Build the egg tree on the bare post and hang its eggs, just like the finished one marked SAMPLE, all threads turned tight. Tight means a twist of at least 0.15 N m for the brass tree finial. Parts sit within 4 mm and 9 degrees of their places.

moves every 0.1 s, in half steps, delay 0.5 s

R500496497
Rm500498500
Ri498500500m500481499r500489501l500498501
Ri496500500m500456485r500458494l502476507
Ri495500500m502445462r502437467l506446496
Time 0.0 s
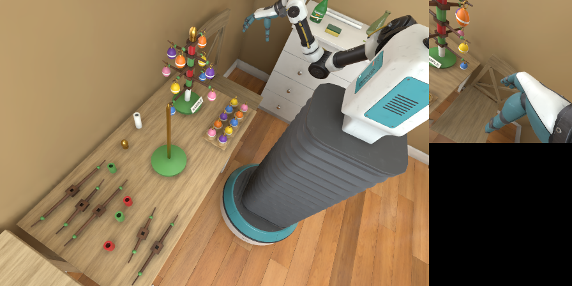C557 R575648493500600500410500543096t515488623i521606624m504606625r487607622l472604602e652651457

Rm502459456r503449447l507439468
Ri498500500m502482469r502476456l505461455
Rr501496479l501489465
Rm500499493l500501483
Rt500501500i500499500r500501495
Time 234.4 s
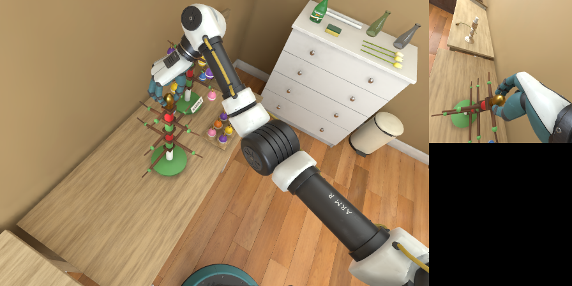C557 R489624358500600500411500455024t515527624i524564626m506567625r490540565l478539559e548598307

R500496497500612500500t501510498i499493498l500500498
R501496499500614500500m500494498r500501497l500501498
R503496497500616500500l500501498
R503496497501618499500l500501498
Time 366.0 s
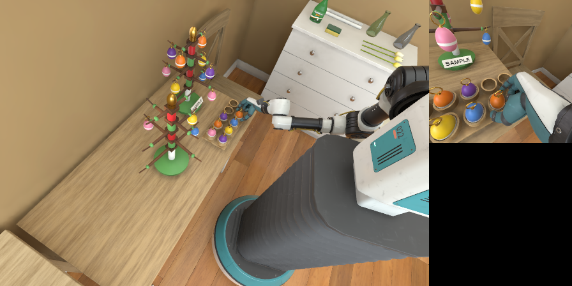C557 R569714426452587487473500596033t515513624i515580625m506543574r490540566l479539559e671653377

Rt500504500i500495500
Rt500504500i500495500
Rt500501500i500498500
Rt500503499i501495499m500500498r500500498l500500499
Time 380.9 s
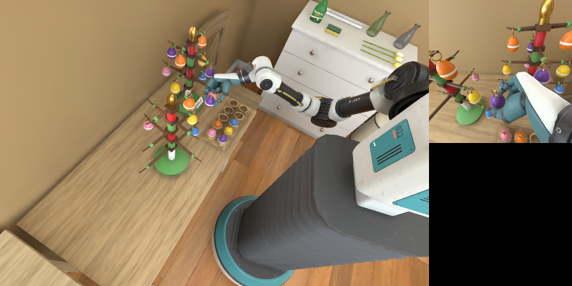C557 R522663398458573446420500561020t515521624i515569626m507543569r490540561l479540556e638654388

R395488463501484499500
R396490461503480500500
R398494460503478500500
R407498462503478500500
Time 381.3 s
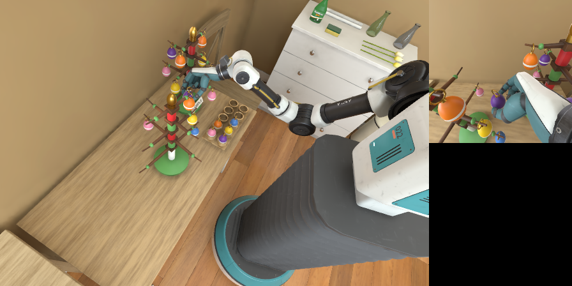C557 R498657394458573446421500561020t515521624i515569626m507543569r490540561l479540556e606651373

R423500467500480500500
R445500477500486500500
R467498484501492501500
R488498492501496501500
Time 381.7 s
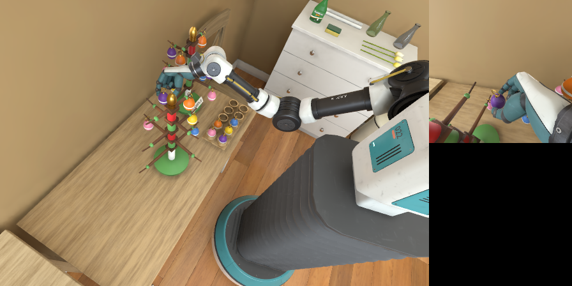C557 R476655387467574442413500550020t515521624i515569626m507543569r490540561l479540556e585637370

hold
hold
hold
hold
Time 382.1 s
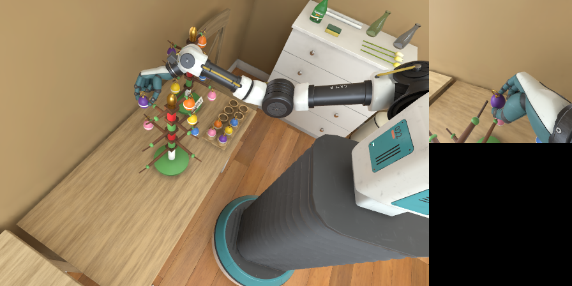C557 R464656382474574439408501540020t515521624i515569626m507543569r490540561l479540556e574624370

hold
hold
hold
hold
hold
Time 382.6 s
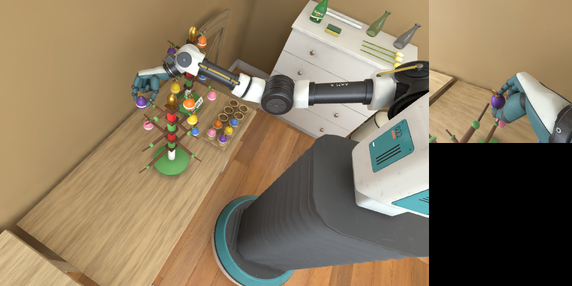C557 R463656381474574439408500539020t515521624i515569626m507543569r490540561l479540556e572620370

hold
R513494491
R524492484
R531496478
R533498476
R533500474
R530502476
R521506481
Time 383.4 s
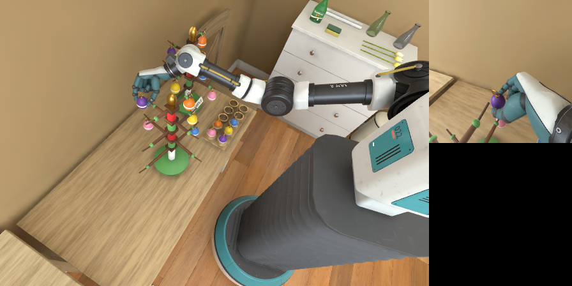C557 R464656381474574439408500539020t515521624i515569626m507543569r490540561l479540556e573622370

R510510491
R504506496
hold
hold
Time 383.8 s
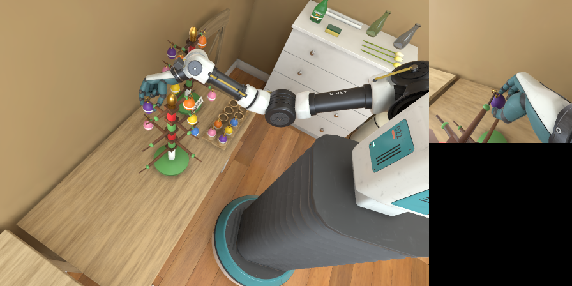C557 R470656376473575439408500540020t515521624i515569626m507543569r490540561l479540556e579631366

hold
R502498496t500503500i500497500
Rt500499500i500499500
Rt500498500i500502500
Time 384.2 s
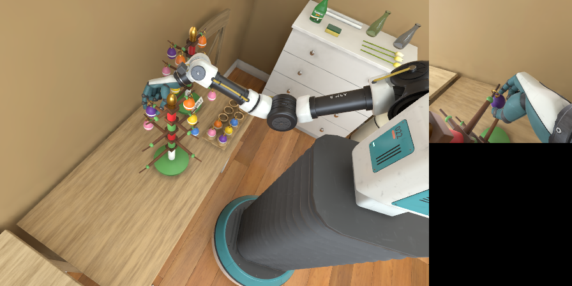C557 R472658375474574439408500539020t515521624i515569626m507543569r490540561l479540556e581634365

R503498500t500496500i500504500
R505494509t500491500i500512500m500500501r500500501l500500501
R510490520t500493500m500500502r500500502l500500502
R516482534t500497500i500507500m500500504l500499502
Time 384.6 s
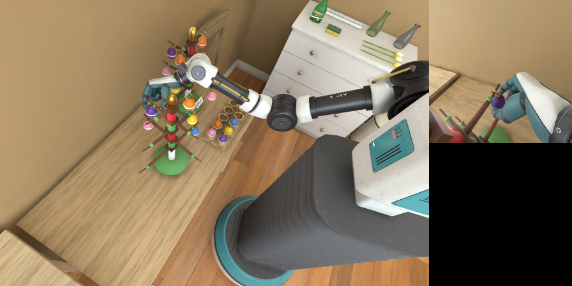C557 R472658375474574439408500539021t515520625i514569626m507543569r490540561l479540556e581634365

R524480543501500499500i500501500r500500502l500499502
R541478546503504497500m499500503r500500502
R560482543503508497500r500500502l500500502
R584488540506516495500
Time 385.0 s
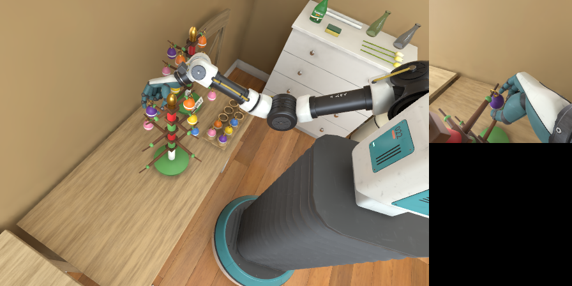C557 R473658376474574439408500539031t515514625i514577626m507543569r490540562l479540556e582635365

R600494537507520493500
R607504533507522493500
R607514533507520493500
R606526535507520493500
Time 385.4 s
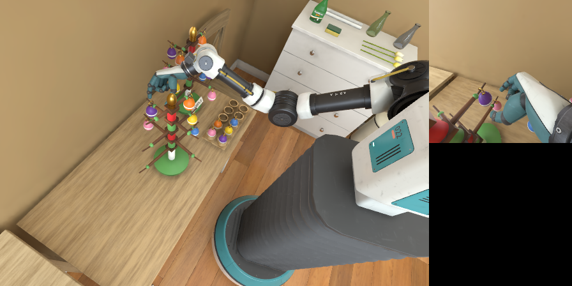C557 R481655386473576440409501542034t515513625i514580626m506543574r490540565l479539559e587638372

R604534533507520493500
R602542530507520493500
R599548527506520495500
R595558525506520495500
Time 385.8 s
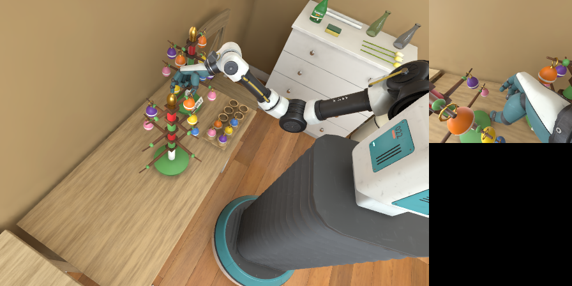C557 R501656394468580449416502555034t515513625i515580626m506543574r490540566l478539560e605650375

R591564524506518495500
R588566521504518496500
R587568522504518496500
R585570523504516496500
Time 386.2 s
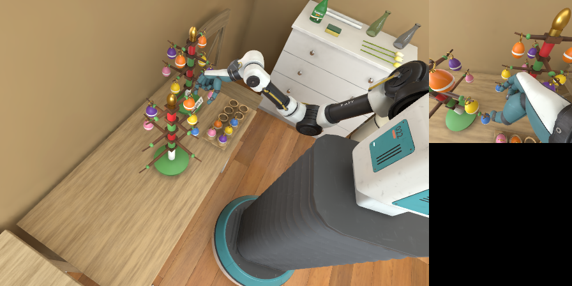C557 R519663400465583457424502565034t515513625i515580626m506543574r490540566l478539560e621655378

R585568526503516497500
R588568529503516497500
R587564532503516500500
R582554532503514500500
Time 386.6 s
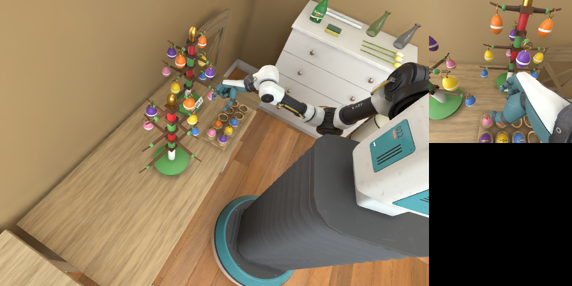C557 R540678406462586466435502576034t515513625i515580626m506543574r490540566l478539560e650657380

R573546531501512501500
R551532524501508501500
R533520516501506501500
hold
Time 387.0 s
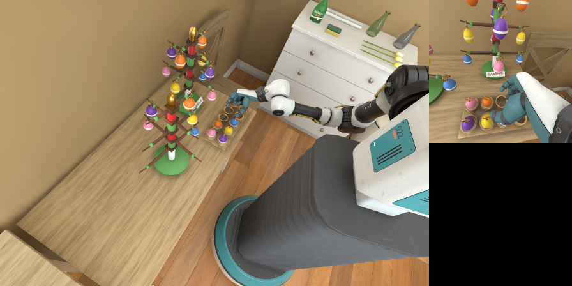C557 R556691411460587471443501582034t515513625i515580626m506543574r490540566l478539560e665653382

R504502502
hold
hold
hold
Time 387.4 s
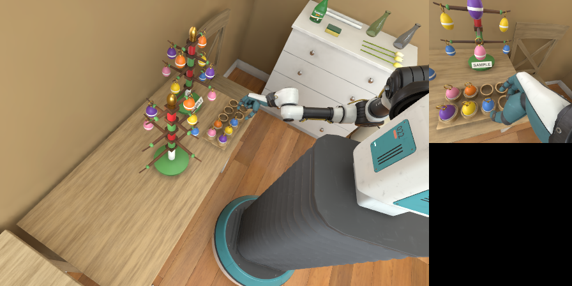C557 R569699417457587475449500586034t515513625i515580626m506543574r490540566l478539560e678646386

hold
hold
R494498500
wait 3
R497498497
hold
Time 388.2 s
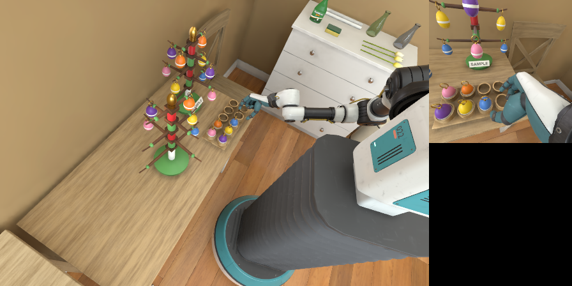C557 R570700418457587475450499586034t515513625i515580626m506543574r490540566l478539560e680644386

hold
hold
R495506497
R488516492
R478530487499500499500
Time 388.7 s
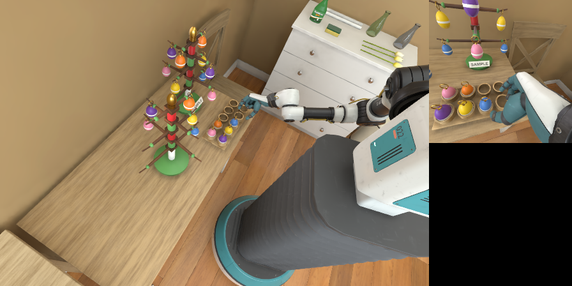C557 R570700418457587475450500586034t515513625i515580626m506543574r490540566l478539560e680645386

R471540483497500500500
R470544481
R473542481
R480532486
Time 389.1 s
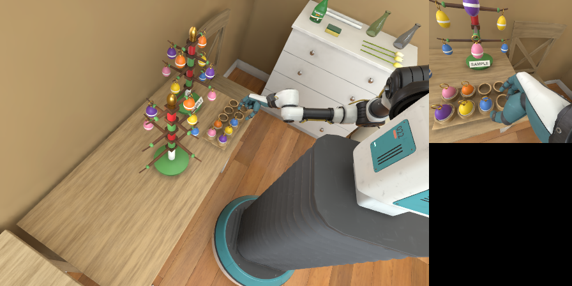C557 R569701417457587475450499586034t515513625i515580626m506543574r490540566l478539560e679645386

R486522491
R493510495
hold
hold
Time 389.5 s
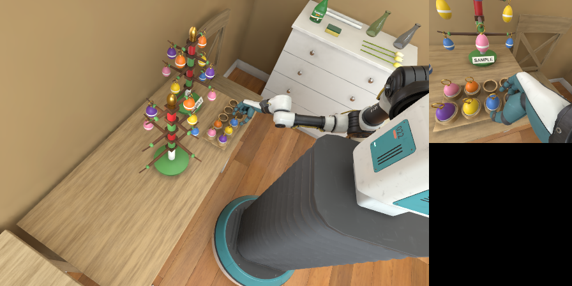C557 R564710414457586474450501586034t515513625i515580626m506543574r490540566l478539560e672652377

hold
hold
hold
hold
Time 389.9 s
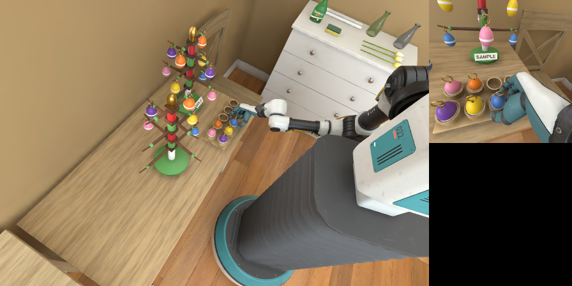C557 R562714413457586474449500586034t515513625i515580626m506543574r490540566l478539560e668656373

R500498500
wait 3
Rt500505500i500494500
hold
Rt500505500i500493500
Rt500504500i500492500
Rt500504500i500493500
Rt500504500i500492500
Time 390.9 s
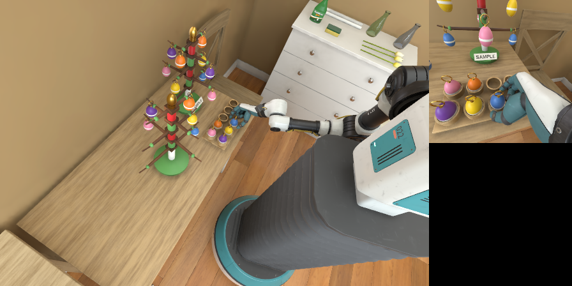C557 R562714413457586474450501586032t515514625i515579626m506543574r490540566l478539560e668656373

Rt500505500i500491499
Rt501504499i501493498l500500499
R500500497t501505499m500500498r500500498l501500498
Rm500500497r500500497l501500497
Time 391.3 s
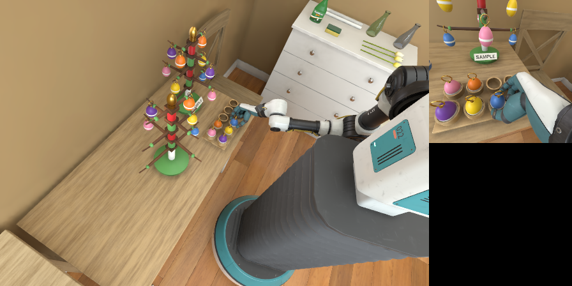C557 R562714413457586474450500586023t515519625i515571626m506543574r490540566l478539560e668656373

R500492497
R500478497t500504499i500493499m500500497r500500498l500500498
R501454499
R506430500500504500500m500501498r499501498l500501499
R518426505500512500500
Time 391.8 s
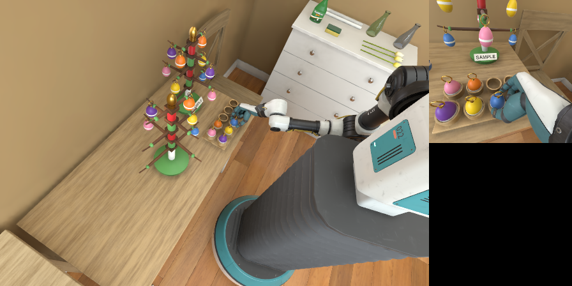C557 R562714413457586474450500586021t515520625i515570626m506543574r490540565l479539559e668656373

R536440511501520499500
R553464514501528499500
R564484518500534500500
R574496520500540500500
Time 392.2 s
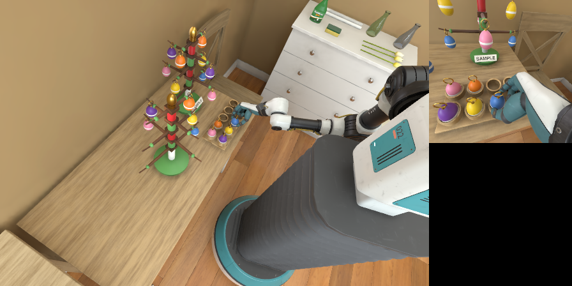C557 R563708413457586474450501586022t515519624i515569626m506543569r491540562l479539556e671653376

R575500521500542500500
R575498521500542500500
R575500521500542500500
R574500520500542500500
